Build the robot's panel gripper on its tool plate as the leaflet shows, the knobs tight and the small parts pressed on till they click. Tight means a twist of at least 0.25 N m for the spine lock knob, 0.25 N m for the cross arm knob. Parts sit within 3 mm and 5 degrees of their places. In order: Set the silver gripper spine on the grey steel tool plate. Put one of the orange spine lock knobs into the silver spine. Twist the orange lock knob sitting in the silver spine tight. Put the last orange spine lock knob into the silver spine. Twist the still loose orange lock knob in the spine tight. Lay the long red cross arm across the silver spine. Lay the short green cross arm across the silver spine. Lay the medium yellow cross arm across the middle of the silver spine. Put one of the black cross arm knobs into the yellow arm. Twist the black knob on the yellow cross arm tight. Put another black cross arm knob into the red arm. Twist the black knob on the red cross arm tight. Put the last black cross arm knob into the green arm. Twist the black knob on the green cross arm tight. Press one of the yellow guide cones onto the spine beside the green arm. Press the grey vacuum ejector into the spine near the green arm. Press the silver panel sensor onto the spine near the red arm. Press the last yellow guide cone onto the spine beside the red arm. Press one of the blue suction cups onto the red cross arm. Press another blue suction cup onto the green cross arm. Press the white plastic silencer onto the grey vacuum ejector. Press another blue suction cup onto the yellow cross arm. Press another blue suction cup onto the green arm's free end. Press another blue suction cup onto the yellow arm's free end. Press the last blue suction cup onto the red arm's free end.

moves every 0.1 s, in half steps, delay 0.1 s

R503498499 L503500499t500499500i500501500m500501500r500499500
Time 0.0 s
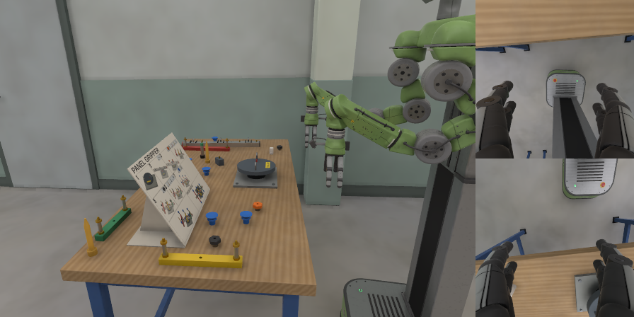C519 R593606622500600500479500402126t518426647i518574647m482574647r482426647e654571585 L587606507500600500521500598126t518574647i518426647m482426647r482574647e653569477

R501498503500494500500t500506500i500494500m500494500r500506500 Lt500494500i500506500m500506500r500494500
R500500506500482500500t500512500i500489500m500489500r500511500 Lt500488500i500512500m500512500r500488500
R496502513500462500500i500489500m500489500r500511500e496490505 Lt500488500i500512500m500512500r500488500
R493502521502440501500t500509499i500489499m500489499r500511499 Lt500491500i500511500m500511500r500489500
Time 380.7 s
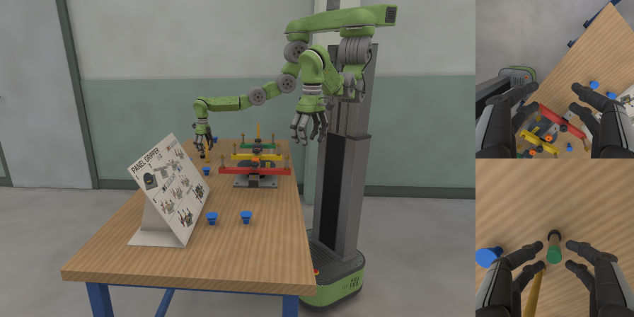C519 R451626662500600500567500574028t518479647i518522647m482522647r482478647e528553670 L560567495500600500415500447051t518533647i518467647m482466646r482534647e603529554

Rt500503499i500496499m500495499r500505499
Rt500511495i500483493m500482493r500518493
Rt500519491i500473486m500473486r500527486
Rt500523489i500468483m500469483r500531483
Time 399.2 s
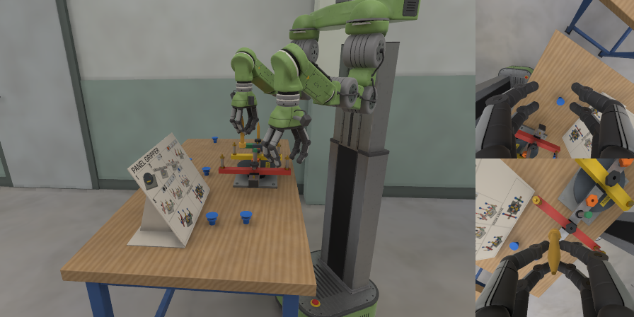C519 R507567531500600501584499555012t518486647i518514646m482506645r482492645e552532588 L533567447500600500409500460051t518533647i518467647m482466646r482534647e584529500

R509512497500498500500t500507497i500490496m500495497r500505498
R520530490497494501500e512522502
R534552484497490501500t500507498m500495498e520532504 Le499498497
R544570480500490500500i500489496r500505498
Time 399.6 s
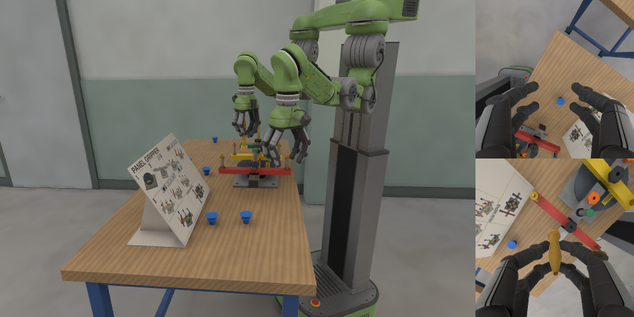C519 R510572530500600500582500557011t518487646i518514646m482506644r482493644e553534588 L533567447500600500409500460051t518533647i518467647m482466646r482534647e584529500

R546574481500490500500m500494498r500506498e522538503
R536572484497492501500t500507497i500490496m500495498r500505498
R524564491497494501500t500506498i500491497m500497499r500503499
R511552497t500505498i500493498m500498499r500502499
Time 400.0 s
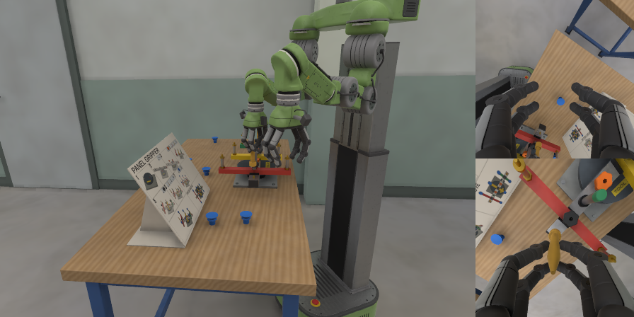C519 R518587525500600500578500562011t518486647i518514646m482506645r482493645e558542589 L533567447500600500409500460051t518533647i518467647m482466646r482534647e584528500

R504534501t500504498i500494498m500499500r500501500
R499518502i500494498m500499500r500501500
R501506503t500503499i500495498m500500499r500500501
Rt500504499m500499500r500501500
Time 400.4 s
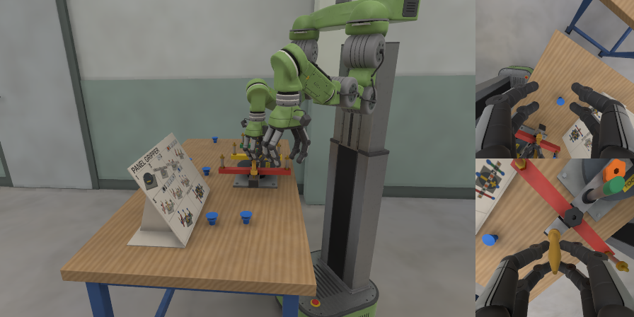C519 R518594525500600500578500563012t518486647i518514647m482507645r482492645e559548589 L533567447500600500409500460051t518533647i518467647m482466646r482534647e584528500

Ri500494498m500499499r500501499
hold
Ri500495499
Rt500503498m500501500r500499500
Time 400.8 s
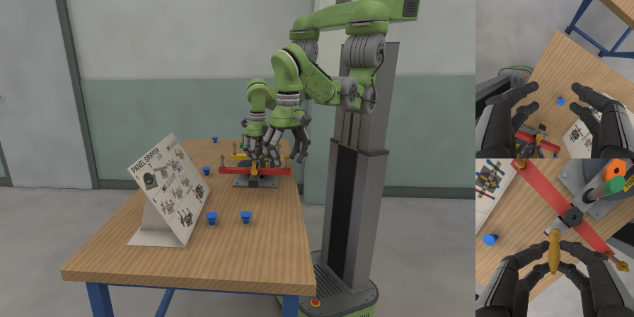C519 R519594525500600500578501563012t518486647i518514647m482506645r482492645e559548589 L533567447500600500409500460051t518533647i518467647m482466646r482534647e584528500

R501498504i500495498r500501500 L501498503
R500498506t500503499r500501500
Rt500505498i500492497m500497499r500503499
Rt500508497i500488495m500493497r500507497
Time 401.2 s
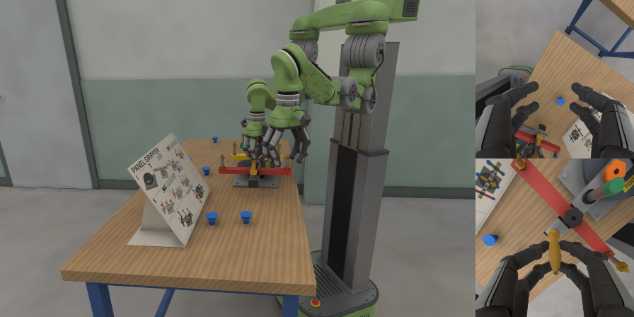C519 R518594525500600500578501563012t518486647i518514647m482508645r482492645e559548590 L533567447500600500409500460051t518533647i518467647m482466646r482534647e584528500

Ri500489496
Rt500508497i500488495m500493497
R503502503t500513495i500481492m500487494r500513494
R505506506501500498500t500517492i500476488m500481490r500518490
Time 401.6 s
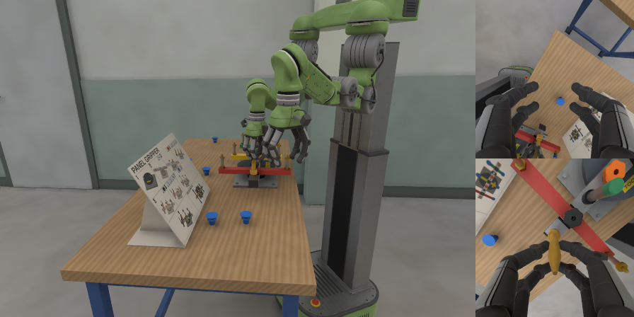C519 R518594525500600500578501563011t518486646i518513646m482505644r482494644e559548590 L533567447500600500409500460051t518533647i518467647m482466646r482534647e584528500

R505510506
R503510505m500483491r500517491
R501510504t500516493i500477489
R501510503
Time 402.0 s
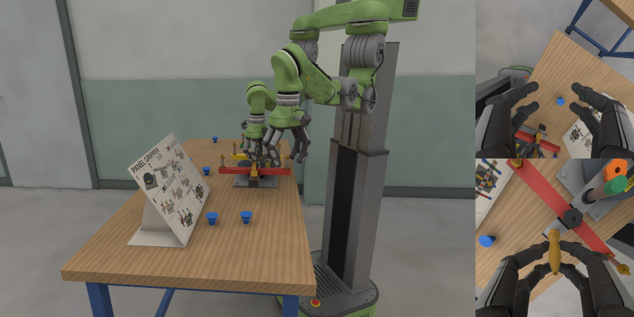C519 R519596526500600500578500563010t518487646i518513646m482505644r482494644e559549590 L533567447500600500409500460051t518533647i518467647m482466646r482534647e584528500

R501510503
R503510503
R503512505
R503512503
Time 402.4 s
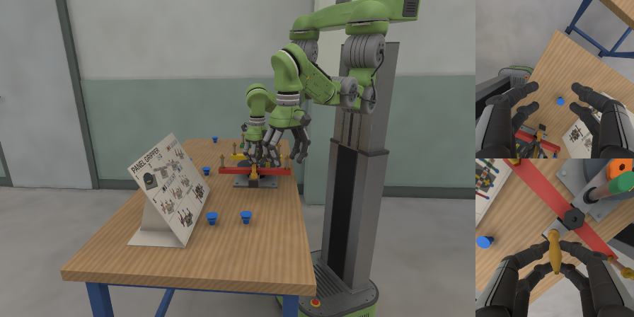C519 R519598526500600500578500563010t518487646i518513646m482505644r482494644e559550590 L533567447500600500409500460051t518533647i518467647m482466646r482534647e584528500

R501512503
R503516505
hold
hold
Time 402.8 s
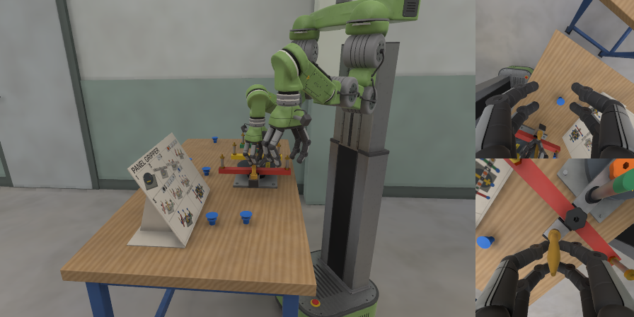C519 R518599525499600500578501563009t518487646i518512646m482505644r482494644e559550590 L533567447500600500409500460051t518533647i518467647m482466646r482534647e584528500

hold
R503506505t500513494i500482492m500486493r500514493
R501500503t500505498i500493498m500495498r500505498
R501498503t500499500i500501500m500501500r500499500
R501496503t500499500i500501500m500501500r500499500
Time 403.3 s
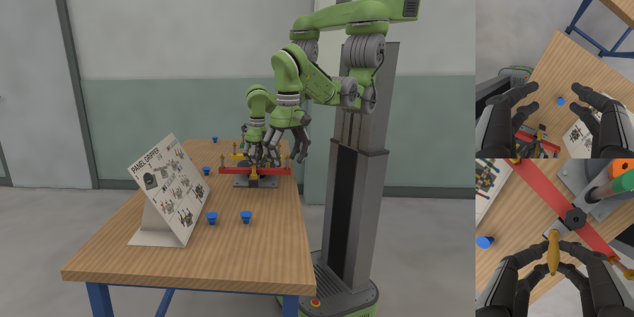C519 R518599525500600500578500563010t518486646i518512646m482505644r482494644e559550590 L533567447500600500409500460051t518533647i518467647m482466646r482534647e584528500

R501484503t500498500i500501500m500502500r500498500
R501466503t500498500i500502500m500502500r500498500
R501436503t500495500i500505500m500506500r500494500
R501414504t500492500i500511500m500514501r500487501
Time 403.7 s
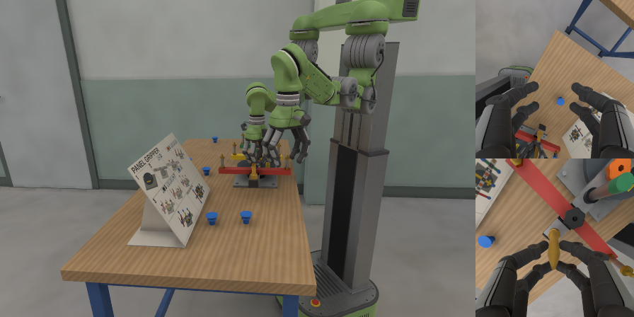C519 R518596525500600500578500563015t518484647i518515646m482507645r482491645e558549590 L533567447500600500409500460051t518533647i518467647m482466646r482534647e584528500

R498410506t500494500i500508501m500514502r500487502
R494422513500502500500t500501500i500502501m500508502r500493502
R477446533502508501500t500497500i500503500m500508501r500493501
R459468556503514499500t500491500i500508500m500511500r500489500
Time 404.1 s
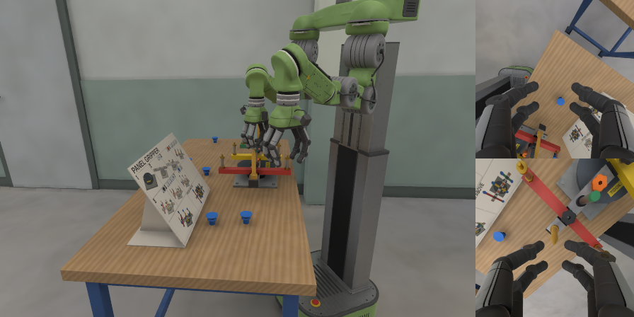C519 R517577527500600499579500562028t518478647i518523647m482521646r482479647e557537590 L533567447500600500409500460051t518533647i518467647m482466646r482534647e584528500

R441492582501520498500t500488500i500512500m500513500r500487500
R427512599500524500500
R421526605500528500500i500505500
R421534605502528501500
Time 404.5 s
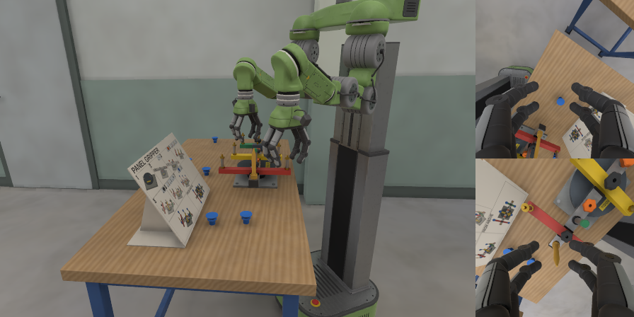C519 R506576541501600500586500551049t518467647i518532647m482532646r482468647e555537596 L533567447500600500409500460051t518533647i518467647m482466646r482534647e584528500

R422540603502526501500
R422546601502526501500
R422550601502524501500
R423556599501524503500
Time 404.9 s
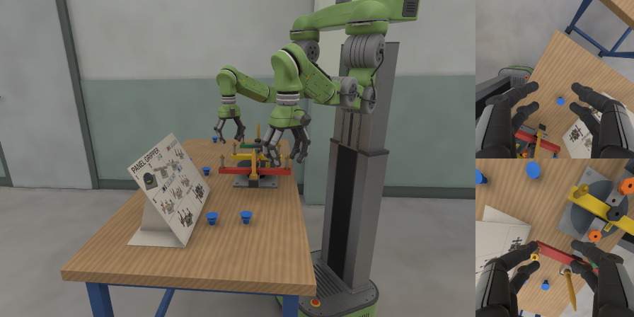C519 R488585564501600500595499532051t518466647i518534647m482534646r482466647e549544605 L533567447500600500409500460051t518533647i518467647m482466646r482534647e584528500

R425560598501522503500
R428564597501522503500
R429568593499520502500e463520524
R433574588499518502500
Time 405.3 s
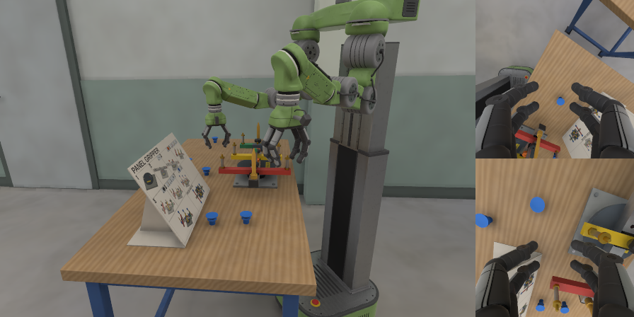C519 R472598584501600500599499517051t518466647i518534647m482534646r482466647e542550610 L533567447500600500409500460051t518533647i518467647m482466646r482534647e584528500

R441576576501516503500
R452574558501514504500
R472558537
R488540517501504503500
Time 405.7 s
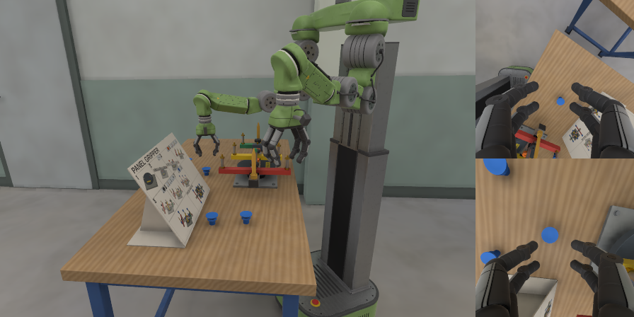C519 R461614598501600500600499506051t518466647i518534647m482534646r482466647e536554614 L533567447500600500409500460051t518533647i518467647m482466646r482534647e584528500

R498518506
R502506501499500502500
R503500499
hold
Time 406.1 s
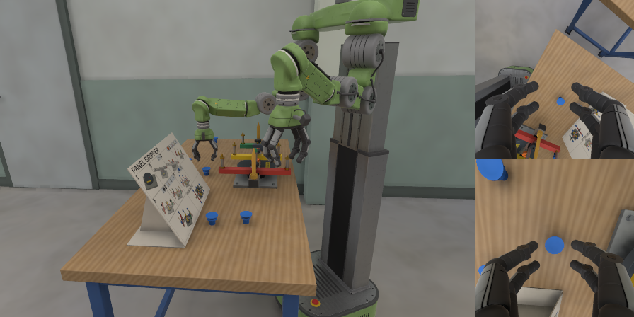C519 R460617599501600500600499505051t518466647i518534647m482534646r482466647e535555614 L533567447500600500409500460051t518533647i518467647m482466646r482534647e584528500

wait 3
R502498501
hold
hold
R503514499
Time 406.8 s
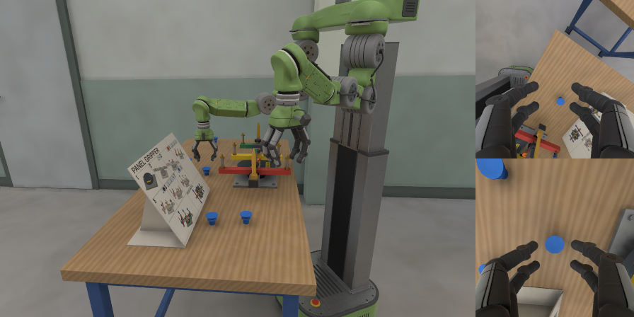C519 R460617599501600500600499505051t518466647i518534647m482534646r482466647e536555614 L533567447500600500409500460051t518533647i518467647m482466646r482534647e584528500

R503534497501500503500
R503556497
R501566498
R500556500
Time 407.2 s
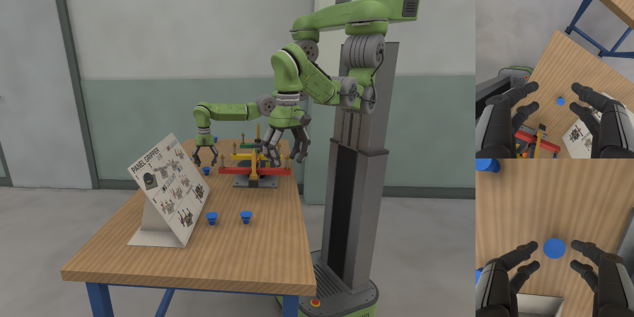C519 R460626598500600501600500505051t518466647i518534647m482534646r482466647e536557614 L533567447500600500409500460051t518533647i518467647m482466646r482534647e584528500

R502538501
R502516501
hold
hold
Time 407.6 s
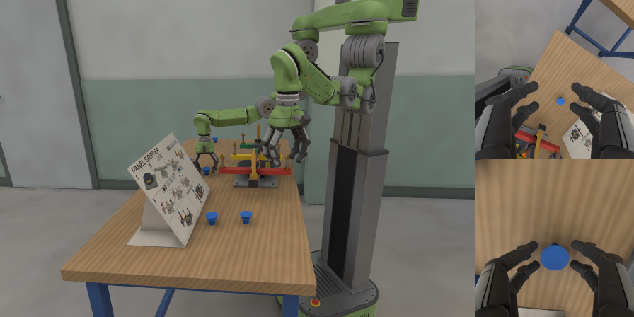C519 R460633598500600500600500505051t518466647i518534647m482534646r482466647e535559613 L533567447500600500409500460051t518533647i518467647m482466646r482534647e584528500

hold
R501502503t500503500i500497500m500497500r500503500
R503504505t500505499i500493499m500493499r500507499
Rt500502500i500498500m500498500r500502500
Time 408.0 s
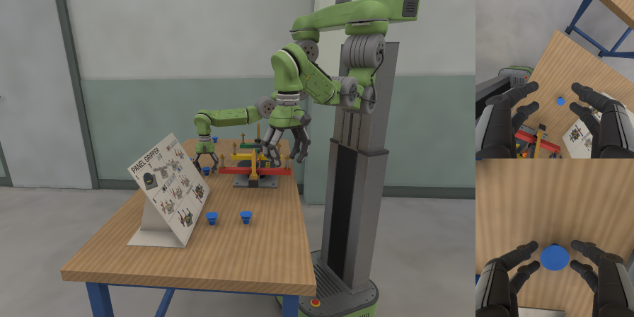C519 R460633599500600500600500505047t518469647i518531647m482532646r482468647e535559614 L533567447500600500409500460051t518533647i518467647m482466646r482534647e584528500

R501500503498500499500t500506500i500494500m500495500r500506500
Rt500510500i500490500m500491500r500509500
Rt500512500i500488500m500489500r500512500
Rt500512500i500488500m500489500r500512500
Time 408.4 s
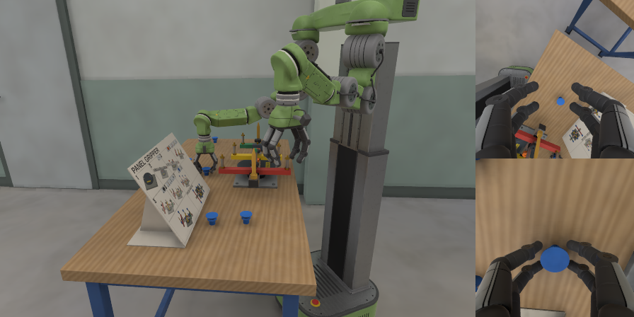C519 R460633599500600500600500505032t518476646i518524647m482525646r482475646e535559614 L533567447500600500409500460051t518533647i518467647m482466646r482534647e584528500

Rt500504499i500494498m500495499r500506499
Rt500514494i500479491m500479492r500521492
Rt500502500i500497500m500497500r500503500
Rt500498501i500502502m500502501r500499501
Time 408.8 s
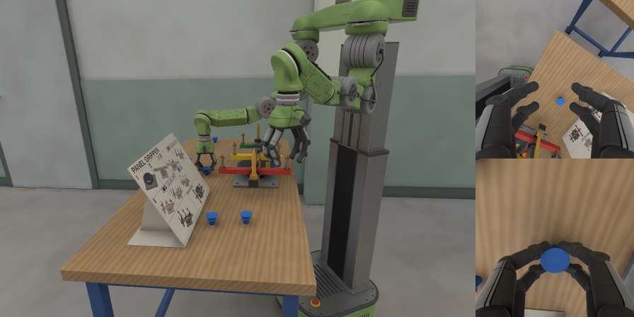C519 R460633599500600500600500505008t518487644i518511643m482513644r482488644e535559614 L533567447500600500409500460051t518533647i518467647m482466646r482534647e584528500

Rt500505498i500492497m500491497r500510496
Rt500516492i500478488m500477488r500523488
Rt500518491i500474486m500473486r500526486
Rt500516493i500476488m500476488r500524488
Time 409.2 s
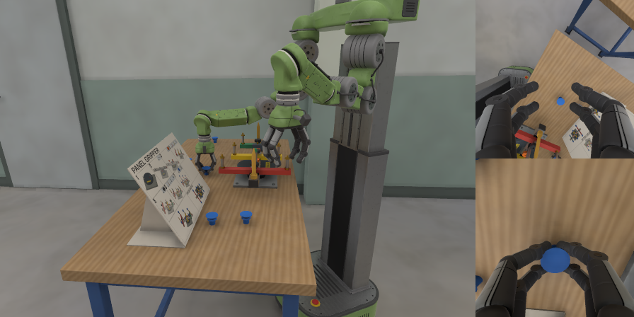C519 R460633599500600500600500505006t519489644i518510644m482512644r482489644e535559614 L533567447500600500409500460051t518533647i518467647m482466646r482534647e584528500

Rt499514494i500481492m500478490r500522490
Rt499513495i500483493m500479490
Rt499512495m500480491r500520491
R504496501t499511496i500486495m500482492r500518492
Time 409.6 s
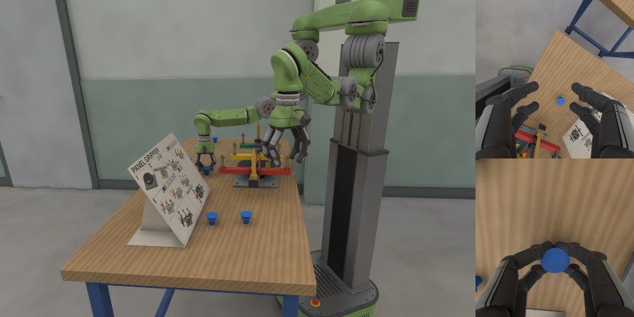C519 R460633599500600500600500505003t519489644i518508643m482511644r482490644e535559614 L533567447500600500409500460051t518533647i518467647m482466646r482534647e584528500

R504484501t500509496i500488496m500484493r500516493
R502468501503500499500t500508497i500490497m500486494r500514494
R503436497t499507497i500492498m500488495r500513495
R507408490t499506497i500493498m500489495r500511495
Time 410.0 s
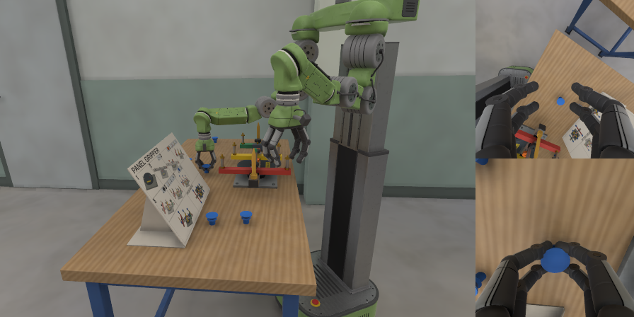C519 R460629599500600501600500505003t519489645i518509643m482511644r482489644e536559614 L533567447500600500409500460051t518533647i518467647m482466646r482534647e584528500

R519388472i500494499m500490496r500510496
R529384455500498500500t499505498i500496500m500491497
R537384440
R542390432499496497500
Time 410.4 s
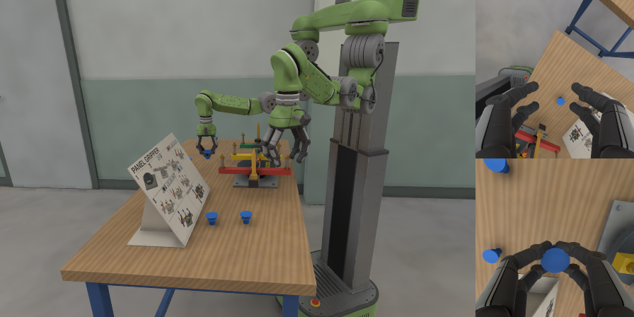C519 R464607592499600501600501506004t519489645i518509643m482512645r482489645e538554612 L533567447500600500409500460051t518533647i518467647m482466646r482534647e584528500

R544402419
R546412407
R546424399501502498500i500497500m500492497r500509497
R546434393501504498500
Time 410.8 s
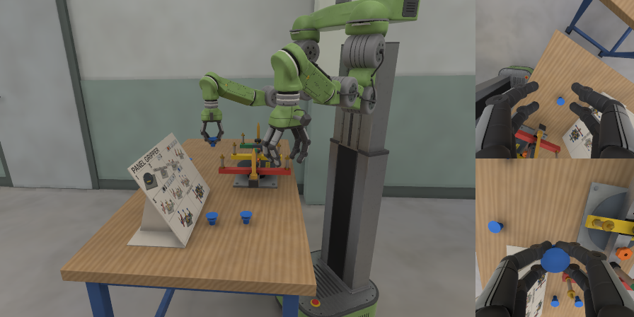C519 R473588575499600500600501507004t519488645i518509643m482512645r482489645e541546606 L533567447500600500409500460051t518533647i518467647m482466646r482534647e584528500

R544448394501506498500t500505498
R539462403499506497500i500498500e497460455 Le498502499
R534484418e497476461
R526504437498502499500e501494471
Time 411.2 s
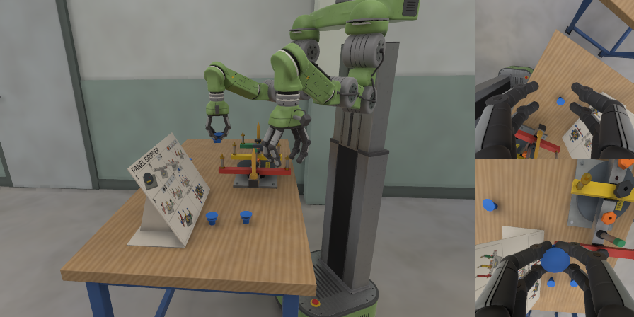C519 R481578553500600501600500503005t519488645i518509643m482512645r482489645e541538597 L533567447500600500409500460051t518533647i518467647m482466646r482534647e584528500

R518530462
R510540482498502499500
R503538497
R501524503
